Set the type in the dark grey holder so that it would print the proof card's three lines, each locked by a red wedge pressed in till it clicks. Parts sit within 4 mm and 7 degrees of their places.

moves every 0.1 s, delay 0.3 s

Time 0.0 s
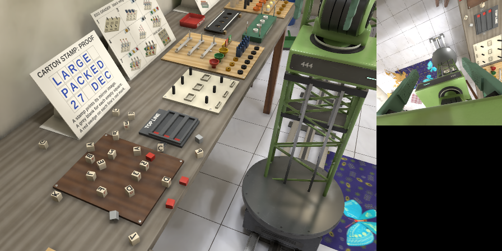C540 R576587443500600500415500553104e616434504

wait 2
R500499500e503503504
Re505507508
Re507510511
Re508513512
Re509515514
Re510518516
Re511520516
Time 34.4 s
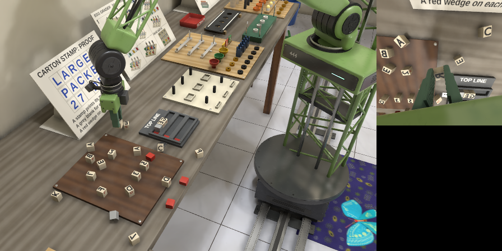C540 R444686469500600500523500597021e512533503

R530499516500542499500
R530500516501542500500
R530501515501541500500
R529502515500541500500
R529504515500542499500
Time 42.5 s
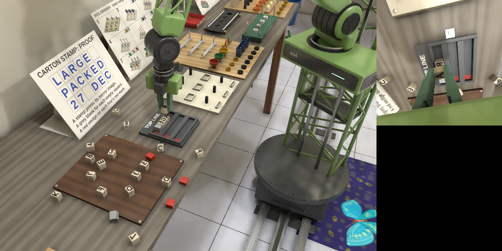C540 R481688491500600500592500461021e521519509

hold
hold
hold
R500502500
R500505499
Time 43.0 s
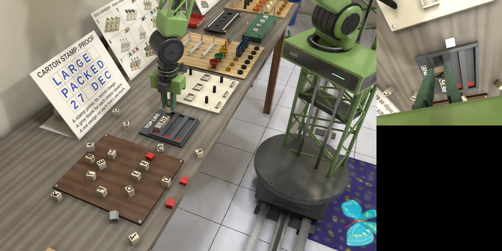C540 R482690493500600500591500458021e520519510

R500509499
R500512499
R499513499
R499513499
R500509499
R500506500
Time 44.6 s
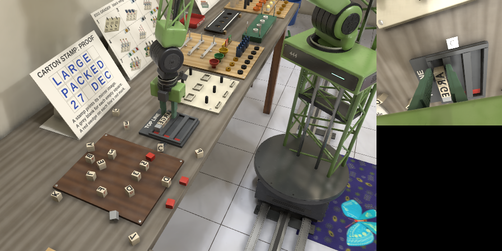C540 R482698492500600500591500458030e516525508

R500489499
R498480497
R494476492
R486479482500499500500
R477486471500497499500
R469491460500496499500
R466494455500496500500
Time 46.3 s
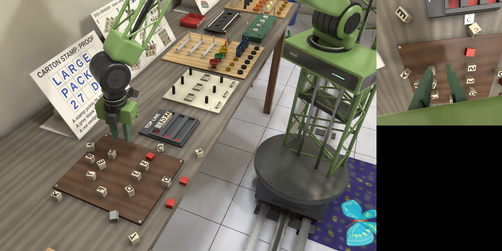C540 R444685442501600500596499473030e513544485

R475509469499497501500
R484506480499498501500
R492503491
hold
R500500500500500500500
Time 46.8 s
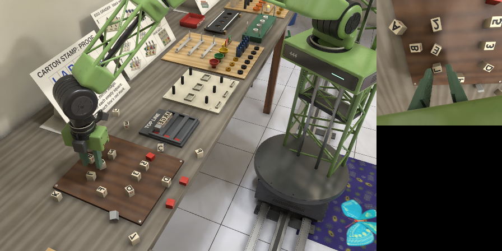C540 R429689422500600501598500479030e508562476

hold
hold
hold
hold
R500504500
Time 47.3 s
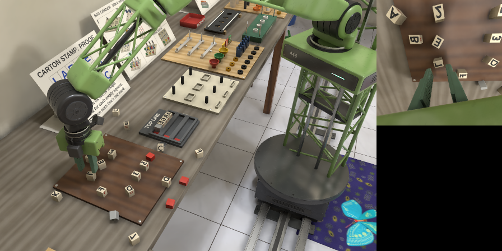C540 R427690420500600500598500480030e507565475

R500509500
R500515500500501500500
R500518500
R500517500
R500512500
R500505500
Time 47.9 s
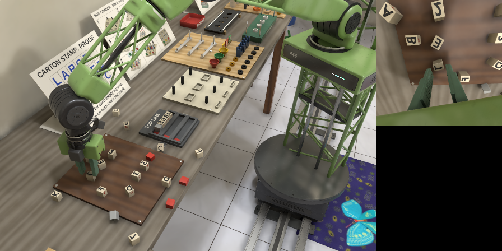C540 R427695420500600500598500479030e506568474

hold
R500500500500500500481
hold
hold
hold
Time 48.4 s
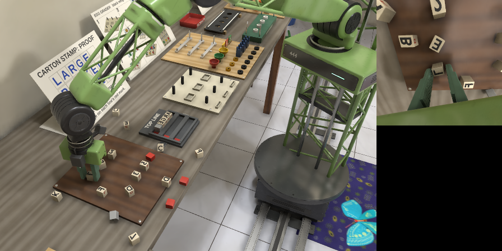C540 R427699420500600500598500479028e506570473

hold
hold
R500494500
R500487501
R502478503500497500500
R506473508500491500500
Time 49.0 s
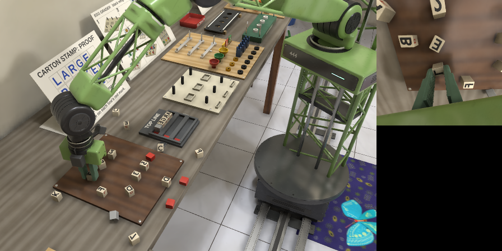C540 R427699420500600500598500479021e506570473

R514474519500479500500
R522478530500468500500
R526485535500463500500
R528490536500461499500
R528494536501460499500
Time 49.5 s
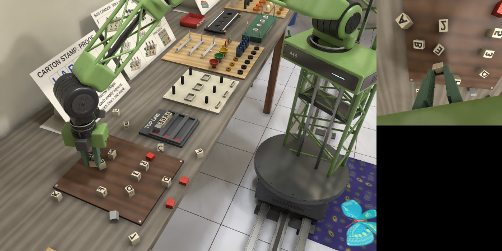C540 R433686427499600500600501508021e510554479

R527496536501460500500
R527497536500460500500
R527499536500461499500
R527500535500462499500
R526500534501462500500
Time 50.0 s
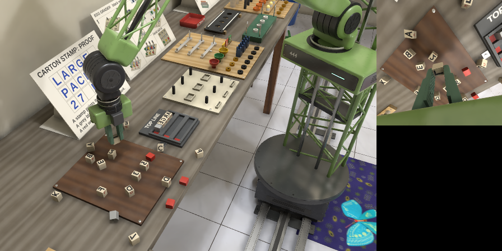C540 R447682447499600500569501573021e516537489

R526499535501462500500
R526500535500462499500
R526500535500462499500
R526501535500461500500
R526502535501461500500
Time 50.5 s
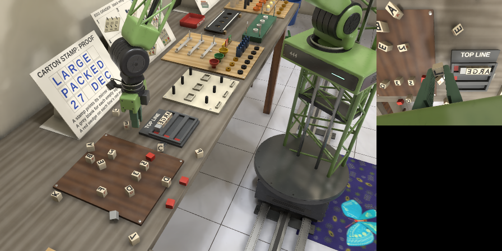C540 R459682464499600500512500599021e519528497

R527504535501462500500
R526507534500462500500
R526510535500462499500
R525513534501463499500
R521513527501470500500
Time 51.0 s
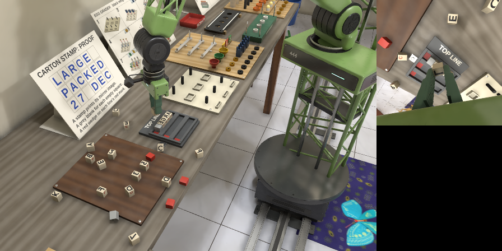C540 R473684482499600500444500583021e522519506

R515510519500479500500
R508506510500489500500
hold
hold
hold
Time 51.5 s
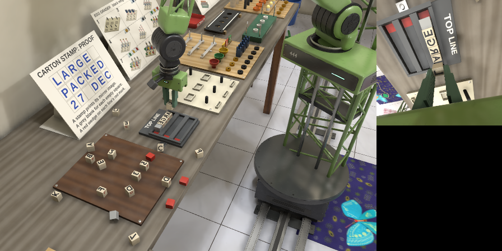C540 R484690497500600500410500543021e520518513

hold
R500503500
R500505500
R499509499
R499512499
R499514499
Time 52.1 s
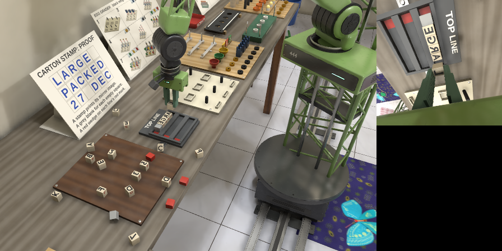C540 R484690497500600500409500542021e520518513

R499513499
R500509499
R500506500
hold
hold
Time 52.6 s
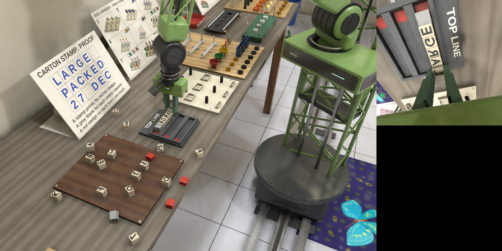C540 R483697496500600500409500542021e516524511

hold
R500500500500500500510
R500500500500500500509
hold
hold
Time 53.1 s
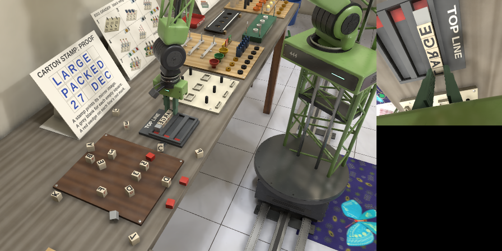C540 R483698497500600500409500542021e515524510

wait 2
R500494500
R500488499
R500480495500502499500
R500476487500506497500
R500479472501513494500
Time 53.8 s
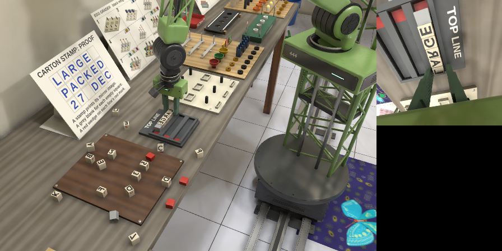C540 R483696496500600500409500542030e516524511

R500484457501521491500
R499490445502526487500
R499491438502529485500
R499493434503529484500
R499495434503529484500
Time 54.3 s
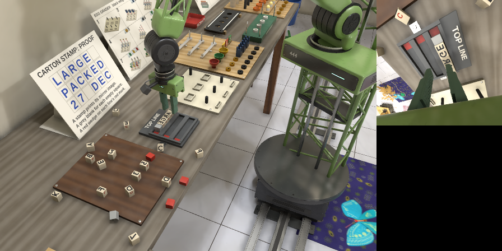C540 R484686482510600500422508562030e522519507

R499497434504528483500
R500498434504526482500
R499500433504525481500
R499501433505523480500
R499504434506521479500
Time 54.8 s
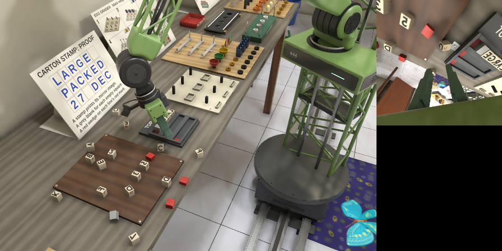C540 R484683448537593495468518593030e520531491

R499508435506519479500
R499515441506516480500
R499521448505513482500
R500521462504509487500
R500515476502505492500
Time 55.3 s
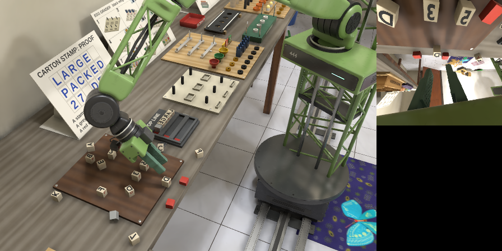C540 R484684413564575486511509599030e513556474

R500508489500503496500
hold
hold
hold
hold
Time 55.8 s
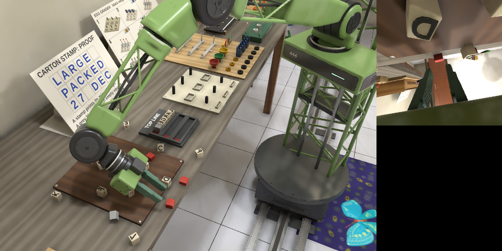C540 R484692399574564482523500597030e508578465

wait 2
R501504500500501500500
R503508499
R506514499500502500500
R508518498
R507515498
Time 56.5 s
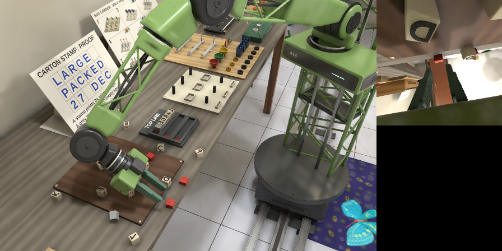C540 R484693399574564481524500597030e508579465

R505511499
hold
hold
hold
R500500499500500500481
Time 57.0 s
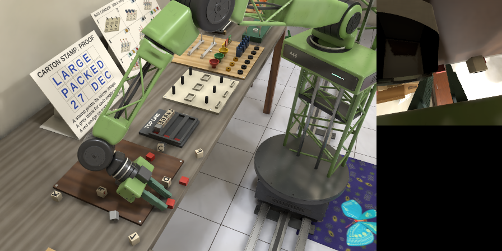C540 R487700398574564480526500597030e508581463

hold
hold
hold
hold
hold
hold
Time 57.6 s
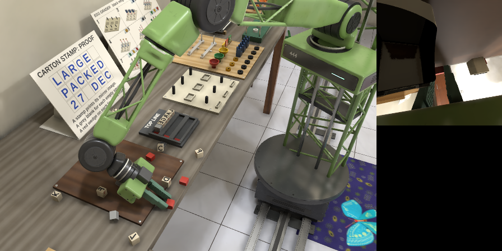C540 R487700398574564480526500597021e508582463

hold
R500495500
R500488501
R500478502501501500500
R499471504504502500500
R497469513512505500500
R495472524521508501500
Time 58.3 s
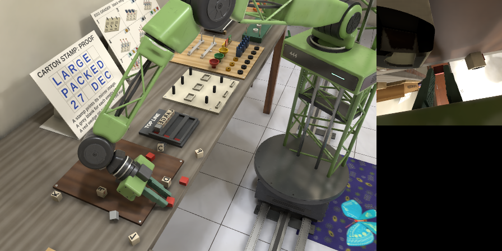C540 R487695398574564480526500596021e509578464

R493478535530512503500
R492483541536515504500
R492488545538517506500
R491492547538518508500
R491495547538518511500
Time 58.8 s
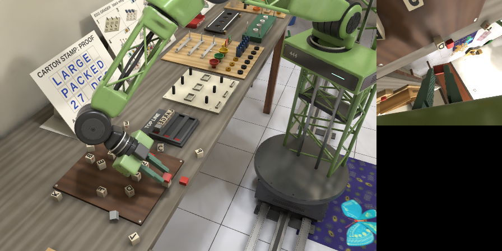C540 R484682412569572495544463582021e512563469

R491498547537519514500
R491500547536519516500
R490500549534519518500
R490503549532519521500
R490505548530519523500
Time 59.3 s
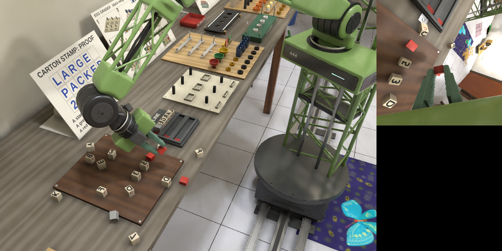C540 R479679437556580524576440525021e515554473

R490509547528519524500
R490515546525518525500
R491518541522515523500
R494516530516511518500
R496513518509506511500
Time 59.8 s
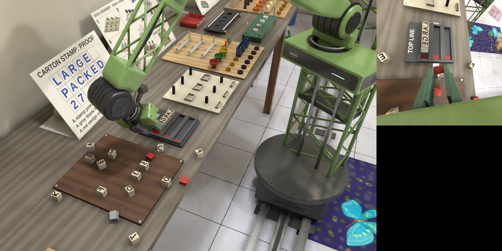C540 R474683462536579550593477470021e516549477

R498506508504502505500
R500502502
hold
hold
hold
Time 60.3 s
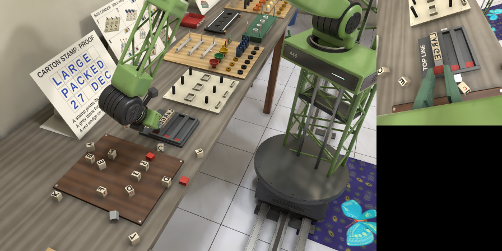C540 R472688471527577558591500458021e514550477

R500501500497501502500
R499503500495501503500
R499505500493500503500
R500509499494500503500
R501510500496500502500
R500510501
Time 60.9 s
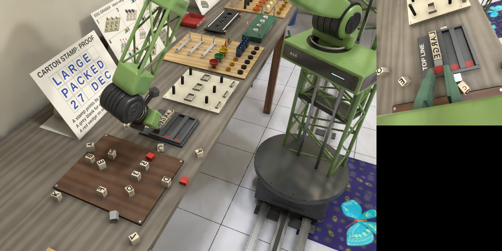C540 R472688471526579555591500458021e515549478

R500510502
R501509502
R501507501
R501507501
R501508501
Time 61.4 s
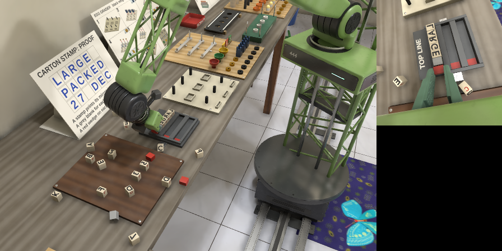C540 R472694471524583550591500458021e514549479

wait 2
R501506501
R500503500
R500498500
R500493499
R500488499
R500487499
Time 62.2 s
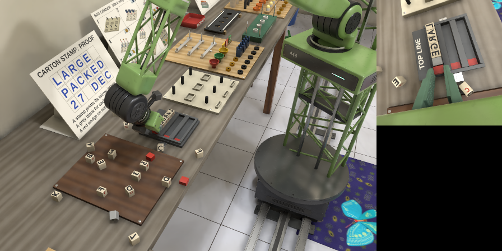C540 R472694471524583551591500458021e514549479

R499491499
R499494499
hold
R500499500
hold
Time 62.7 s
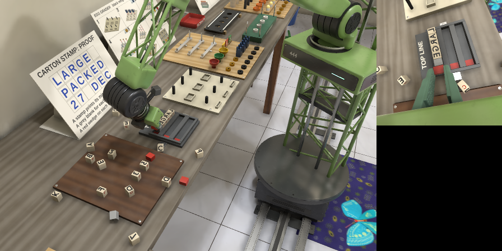C540 R472689471524583550591500458021e516546480

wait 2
R500500501503500499500
R501501501505500498500
R501505501507500497500
R501507502507500497500
R500510501
R500510501501500499500
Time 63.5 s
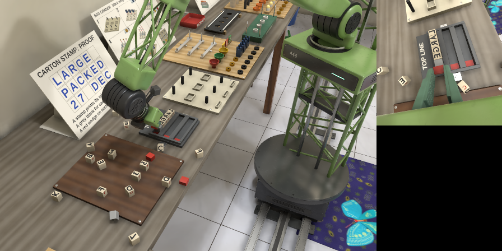C540 R472688471525581553591500458021e515547479

R501510501
R501510501
R500507500
R500505500
hold
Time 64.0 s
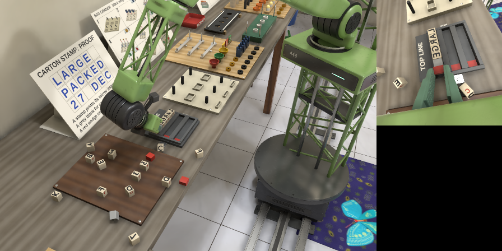C540 R472694472527577558591500458021e513554476

R500502499
hold
hold
R500503499
R500505499
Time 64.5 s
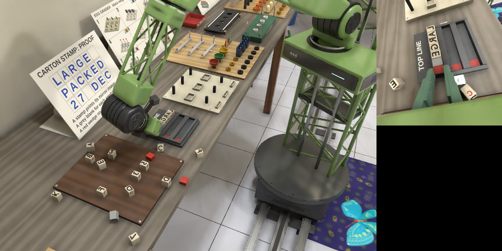C540 R472695472527576558591500458021e512555476

R500507499
R500509499
hold
hold
R500506499
R500503499
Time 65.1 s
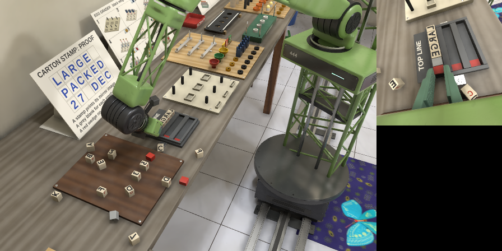C540 R472696472527576559591500458021e512556475

R500500498
R500498498
hold
hold
hold
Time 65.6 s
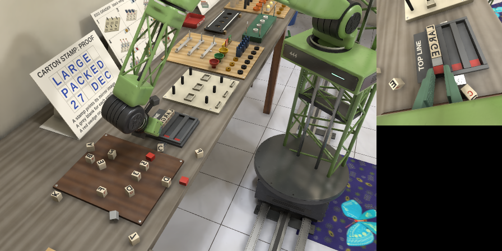C540 R472696472527576559591500458021e512556475

R500496498
R500495498
R500494498
R500493498
R500495498
R500500499
R500505500
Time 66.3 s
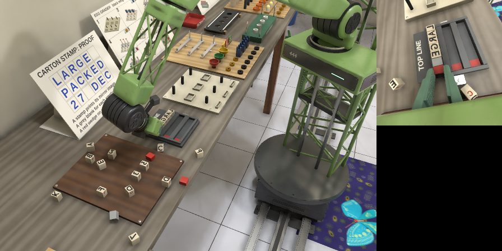C540 R472695472527577558591500458021e512554476

hold
R500502499
hold
hold
hold
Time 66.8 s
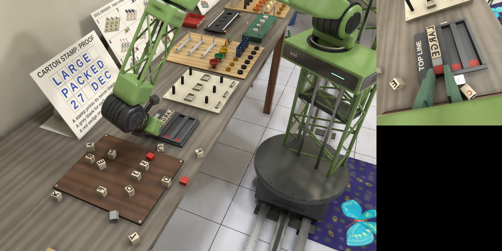C540 R472695472527576558591500458021e512555476

R500503499
R500506499
R500508499
R500510499
R500510499
hold
R500506499
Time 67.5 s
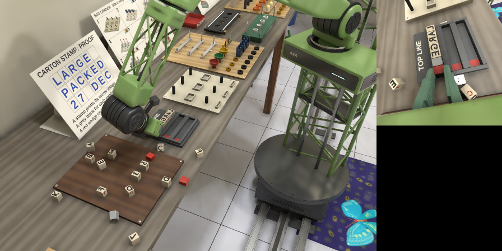C540 R472696472528576559591500458021e512556475

R500503499
R500500499
R500498499
R500497499
hold
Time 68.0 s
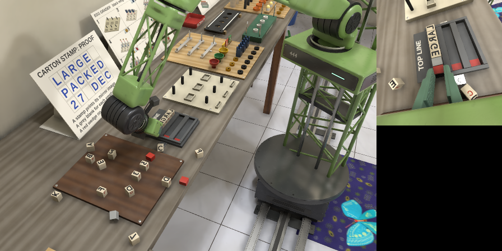C540 R472696472527576559591500458021e512556475

hold
R500498499501500500510
R500499499501500500509
hold
R500501500
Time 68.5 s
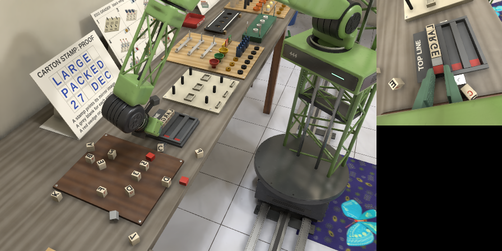C540 R472696472527577558591500458021e512555476

hold
hold
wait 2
R500494500
R500487500
R501478498498499500500
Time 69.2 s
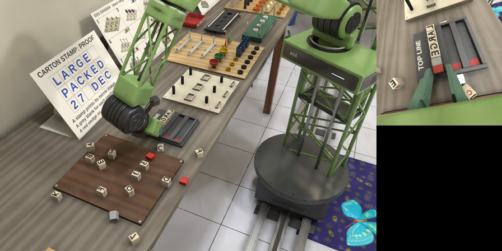C540 R472696472527576558591500458030e512556475

R501475494495496500496
R503482485488490501500
R506494475481484502500
R507505467476479504500
R508510464473477505500
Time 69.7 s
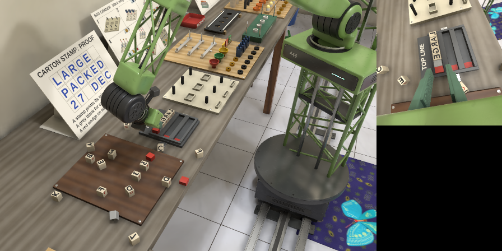C540 R473686469523582553593497464026e517545478

R507510469478481505500
R504508478485487505500
R502506488491493503500
hold
hold
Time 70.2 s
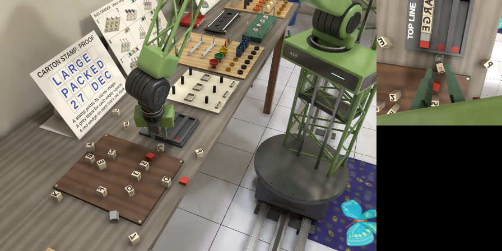C540 R476690453503597523600497499026e526533478

hold
hold
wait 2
R500504500
R500509500
R500515500
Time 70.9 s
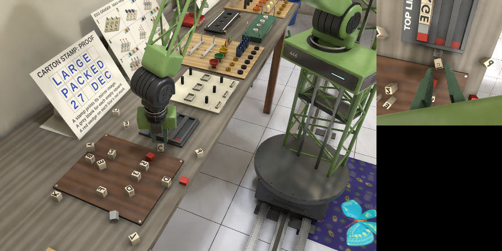C540 R477690452502598520600498502026e527533479

R500519500500499500500
R500517500
R500512500
hold
hold
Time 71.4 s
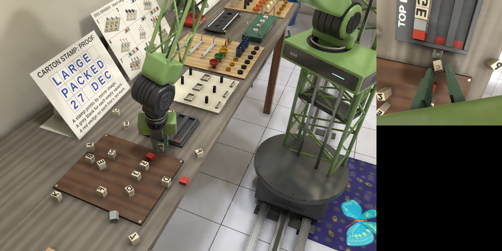C540 R477697452502598520600498502026e525537477

hold
R500500500500500500483
hold
hold
hold
hold
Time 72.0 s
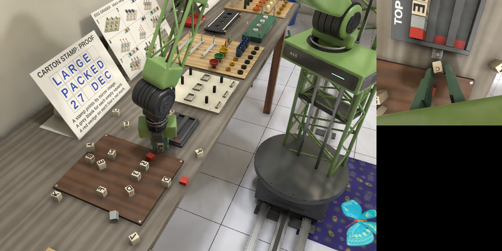C540 R477699452501598520600498503025e524539476

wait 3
R500495500
R500488500
R500479501501497500500
R501474501502493499500
R502475503505483497500
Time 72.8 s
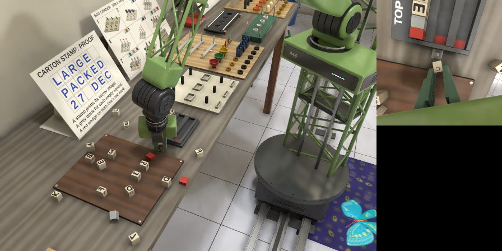C540 R477698452501598520600498503017e524537477

R503481505508472495500
R505488506510463493500
R506492506511459491500
R505495506512457490500
R504497507513457490500
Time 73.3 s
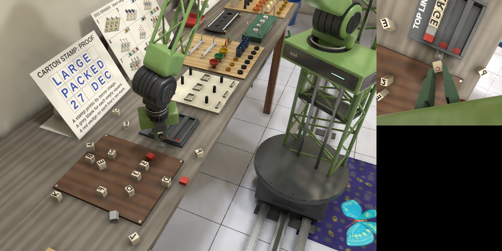C540 R477687454499597526596493527017e529531478

R505498507513458489500
R505498506514458488500
R505498507514458487500
R505498506515459487500
R505497506515460487500
